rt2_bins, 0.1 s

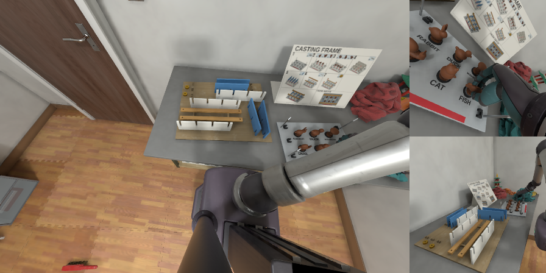R 347 -461 53, 11 -10 -99, 99 11 10, 12, tips 15 32 124, 23 58 125, 6 59 125, -10 43 56, -22 42 51. Base. Camera 3 160 672, 44 6 -90, 14 -99 0

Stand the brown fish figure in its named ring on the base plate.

0 128 128 127 128 128 128 255 128 128 128 128 128 128 128 128 128 128 128 128 128 128 128 128 128 128
